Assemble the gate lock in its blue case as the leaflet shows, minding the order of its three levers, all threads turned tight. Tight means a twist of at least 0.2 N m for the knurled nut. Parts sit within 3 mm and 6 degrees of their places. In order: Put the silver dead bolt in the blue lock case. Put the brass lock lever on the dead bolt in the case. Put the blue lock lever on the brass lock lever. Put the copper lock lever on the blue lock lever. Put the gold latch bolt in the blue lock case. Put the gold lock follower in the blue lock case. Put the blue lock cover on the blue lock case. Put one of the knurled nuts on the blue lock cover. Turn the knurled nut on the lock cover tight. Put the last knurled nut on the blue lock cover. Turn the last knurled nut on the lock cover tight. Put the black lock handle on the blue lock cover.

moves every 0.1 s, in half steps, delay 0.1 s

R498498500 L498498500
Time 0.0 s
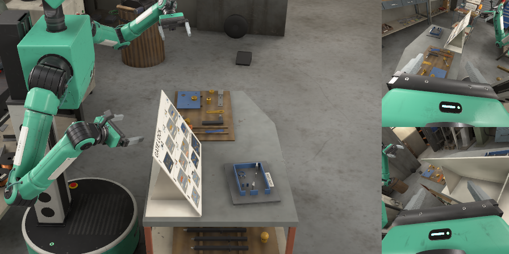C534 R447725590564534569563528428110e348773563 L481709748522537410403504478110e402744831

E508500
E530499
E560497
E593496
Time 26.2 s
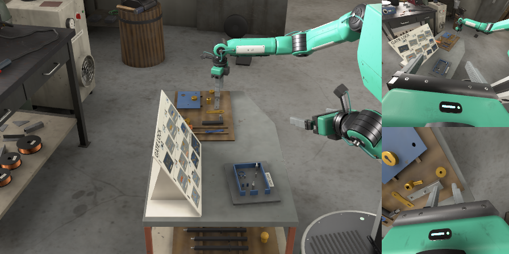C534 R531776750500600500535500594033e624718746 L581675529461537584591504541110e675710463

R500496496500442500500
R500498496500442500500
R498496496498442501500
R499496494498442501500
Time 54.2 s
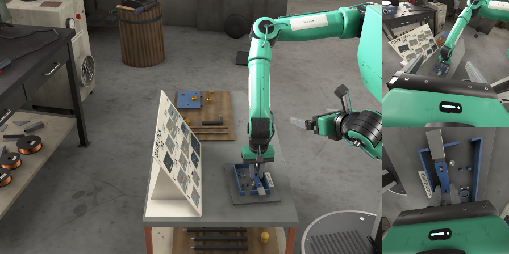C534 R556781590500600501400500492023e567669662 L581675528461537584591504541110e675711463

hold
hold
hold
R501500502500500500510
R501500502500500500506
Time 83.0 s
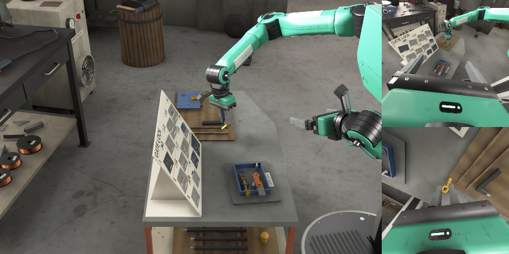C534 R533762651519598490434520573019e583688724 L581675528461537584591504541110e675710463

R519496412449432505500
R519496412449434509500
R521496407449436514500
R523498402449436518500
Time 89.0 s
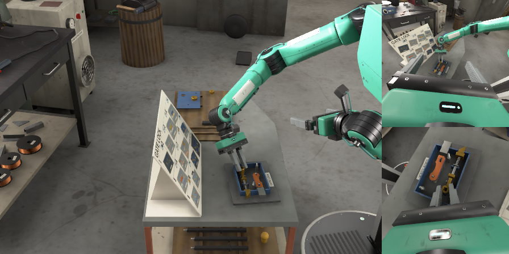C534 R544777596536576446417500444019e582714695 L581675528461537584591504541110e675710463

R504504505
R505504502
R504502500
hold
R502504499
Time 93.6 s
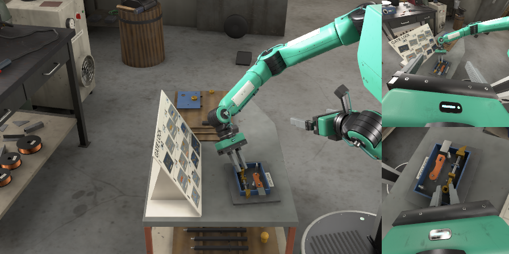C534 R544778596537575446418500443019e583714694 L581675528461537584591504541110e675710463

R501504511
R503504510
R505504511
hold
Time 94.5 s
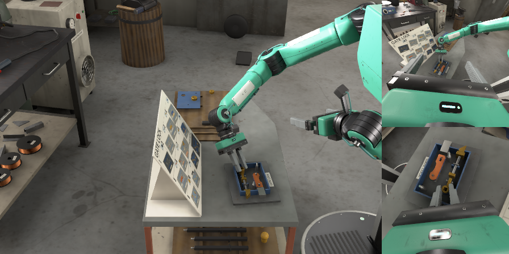C534 R544778596537575445417499444019e583714696 L581675528461537584591504541110e675710463

R502504499
hold
R502504499
hold
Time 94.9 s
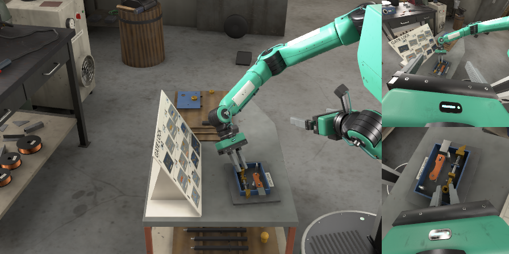C534 R544778596537575446417501445019e583714695 L581675528461537584591504541110e675710463

hold
R504502498
R505502497
R505502496
hold
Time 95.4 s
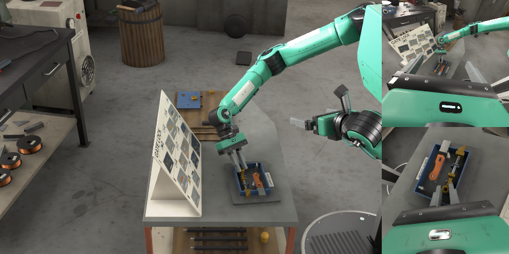C534 R544778596537576446417501445019e583714695 L581675528461537584591504541110e675710463

R503502496
R504502494
R503502492
R500502491
R501498502500500500500
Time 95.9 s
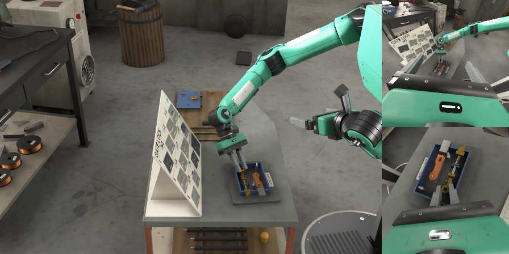C534 R544778596537576446417501445019e582714694 L581675529461537584591504541110e675710463

hold
hold
hold
hold
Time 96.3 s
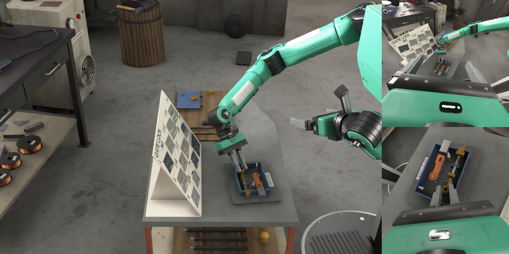C534 R544778596537576447417502444019e582714694 L581675528461537584591504541110e675710463

R502498499498500501510
R502498499498500501506
hold
hold
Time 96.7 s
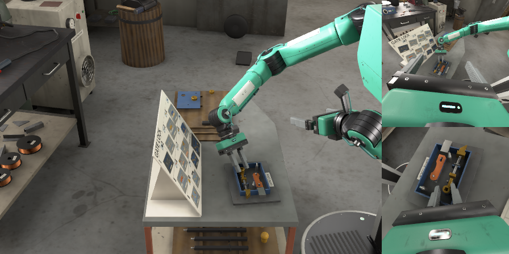C534 R545778596537576446417501444025e582714695 L582675528461537584591504541110e675710463

R500494500
R500474500
R497452508501502502519
R492444538502506508500
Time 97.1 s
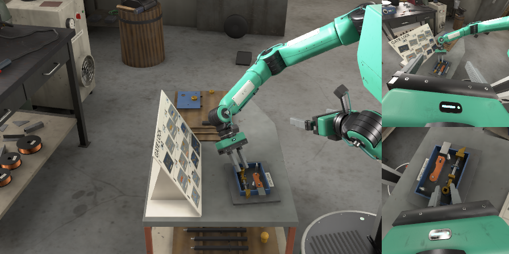C534 R544776596537576446417501444025e582713695 L581675528461537584591504541110e675710463

R483448566503512519500
R474466593505524542500
R470480602506532562500
R473488594505532564500
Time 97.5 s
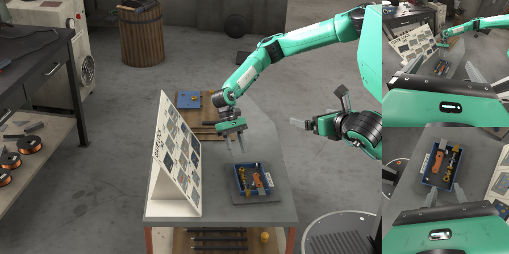C534 R540766609517582446412487454044e584706713 L581675528461537584591504541110e675710463

R477494580503530561500e550478589
R475496586502530555500e556488577
R468496607503530543500
R462496623502528528500
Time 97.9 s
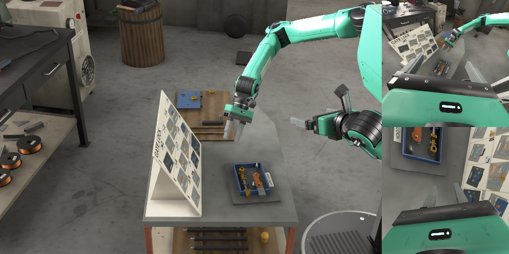C534 R534764628465580450419448473044e596701735 L581675528461537584591504541110e675710463

R461498629503526514500
R460498627503524505500
R460498627501524502500
R460498627501524502500e531468536
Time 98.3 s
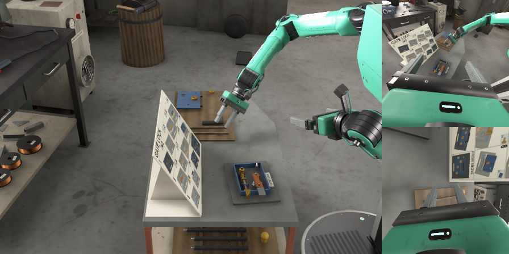C534 R525763656446575461423438488044e609697749 L581675529461537584591504541110e675710463

R462498626501524502500e527468531
R462496626501522502500
R460498627501522502500
R463498619502520490500
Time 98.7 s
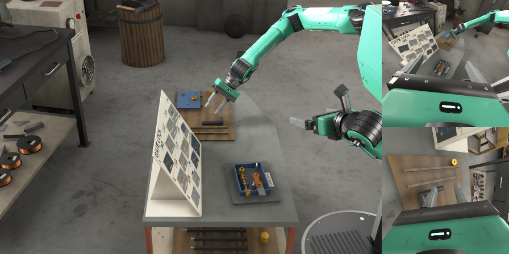C534 R516763684439574472422437502044e616690757 L581675529461537584591504541110e675711463

R469500604502514472500
R471498590501508462500
R473500585499506452500
R473504587497506444500
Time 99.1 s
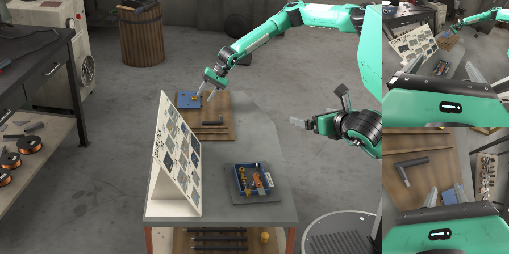C534 R509763708450584479413451510044e615686757 L581675529461537584591504541110e675710463

R475504581495504445500
R477510571497504457500
R481518565498504470500
R484524559499504476500
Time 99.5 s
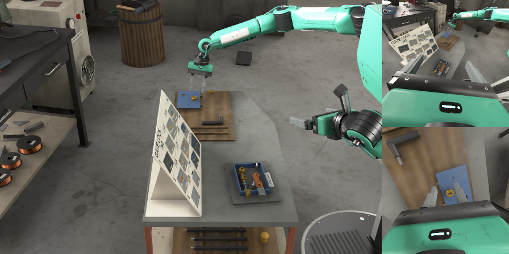C534 R503765727485596476402488515044e601688746 L581675529461537584591504541110e675710463

R492532538
R499538512503502496500
R504524505
R503506501
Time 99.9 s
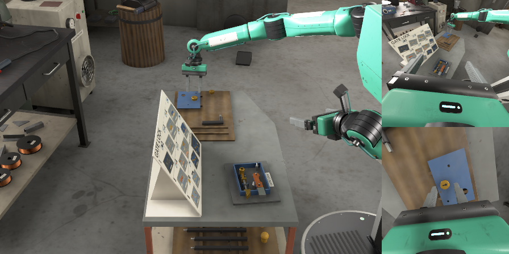C534 R500772735495597475401500517044e591692734 L581675529461537584591504541110e675710463

hold
hold
R505514496
R505528493
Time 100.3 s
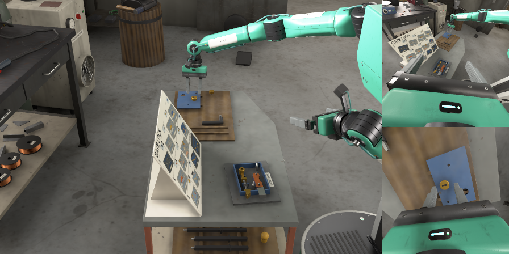C534 R500773735495597476402500517044e591692733 L581675529461537584591504541110e675710463

R505530493
R504522494
R503512496
hold
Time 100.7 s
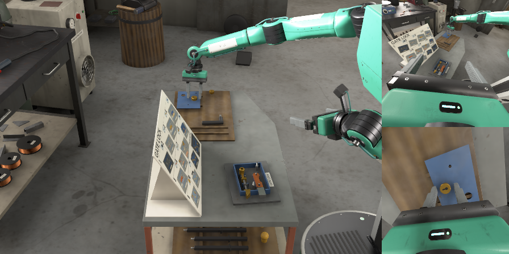C534 R501779734495597476401500517044e590696731 L581675529461537584591504541110e675710463

R504496498500498500500
R504498498500498500472
R502498499
hold
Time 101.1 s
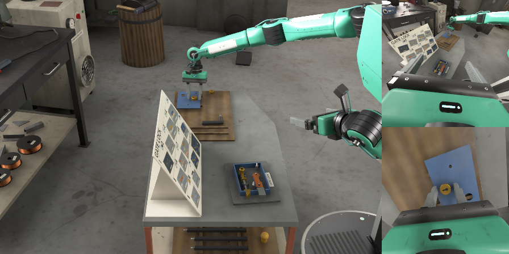C534 R501780734496597476401500516031e590696730 L581675529461537584591504541110e675710463

hold
hold
hold
R503474501
R505454496
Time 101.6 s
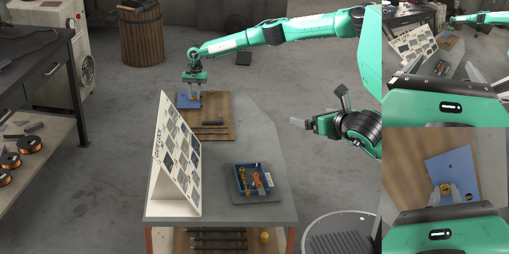C534 R501779734496597476401500516027e590696730 L581675529461537584591504541110e675710463

R516444479
R533448453
R550460424
R561474401500498500500
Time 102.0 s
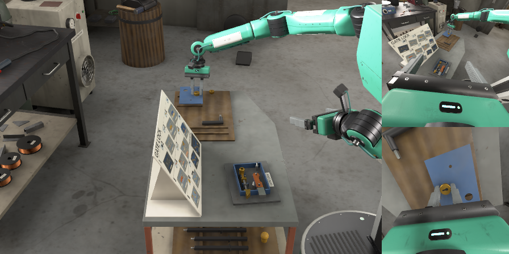C534 R505769727496597477401499517027e596691740 L581675529461537584591504541110e675710463

R562484391
R562488390497496499500
R563490389
R561490388498498501500
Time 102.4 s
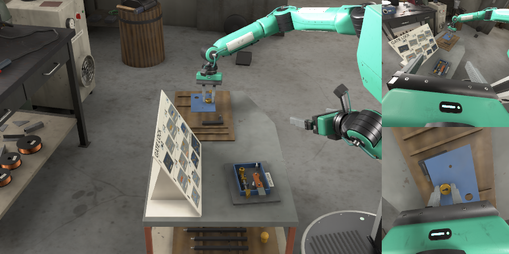C534 R518767703496597477401500514027e603688748 L581675529461537584591504541110e675710463

R558490387498496501500
R557492385
R555492386500496500500
R552492388
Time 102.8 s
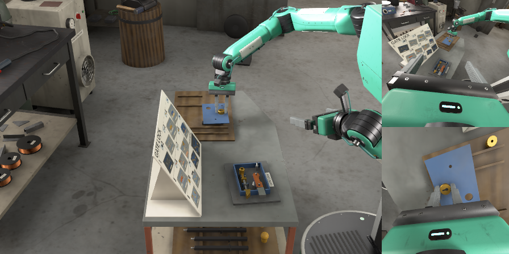C534 R530766678497597477401500513027e603689747 L581675529461537584591504541110e675710463

R551490386497496499500e466512463
R551490386
R546490386500496500500
R544492385
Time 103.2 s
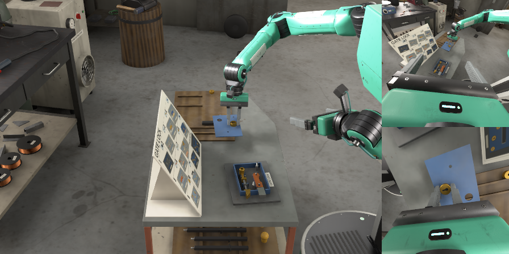C534 R541765653498597476401500510027e597692740 L581675529461537584591504541110e675710463

R543492383498496501500
R543492383
R541494384498496501500
R537496384e459520413
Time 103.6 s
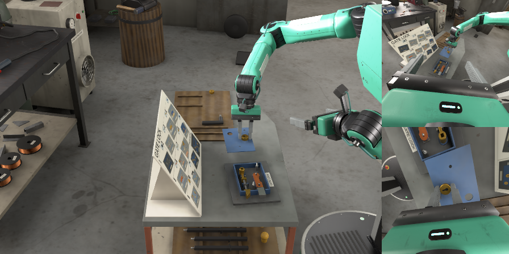C534 R550765626499597476400500508027e588698726 L581675528461537584591504541110e675710463

R533502390499498503500e463518411
R528510402499498503500
R518522442
R508528480
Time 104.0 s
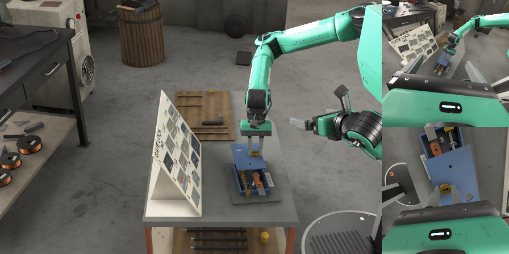C534 R556767603499597476400500506027e580702707 L581675528461537584591504541110e675710463

R503520501
hold
hold
hold
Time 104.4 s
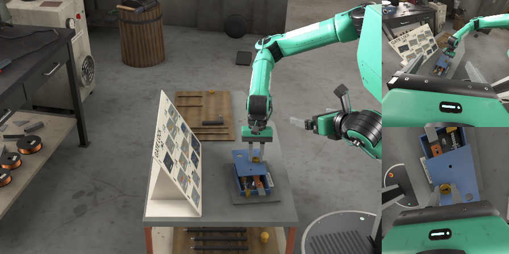C534 R557771602498597476400500506027e580705704 L581675528461537584591504541110e675710463

R503496483
R503496465
R504496454
R504498449498500501500
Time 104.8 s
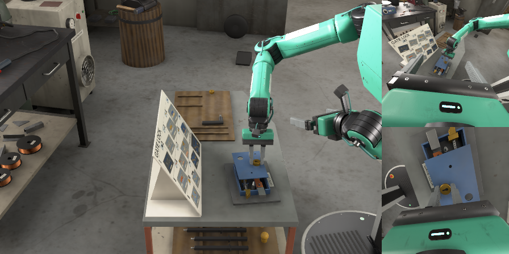C534 R557771596499597476400500506027e579706700 L581675528461537584591504541110e675710463

R505498455
R504496467
R502494486499500503500
R501494497
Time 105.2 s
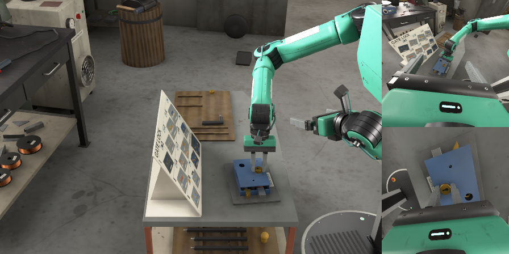C534 R557772587499597475400500506027e578707691 L581675528461537584591504541110e675710463

hold
hold
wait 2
R502496504
R503496505
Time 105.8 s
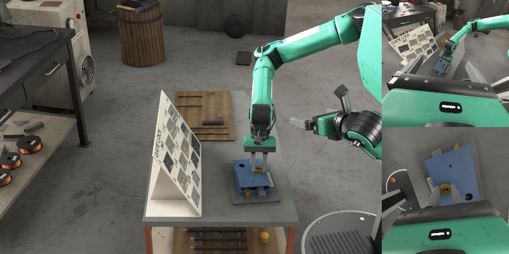C534 R557772587498597475400499506027e578707691 L581675528461537584591504541110e675710463

hold
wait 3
R501498502
R502500504
R504502503
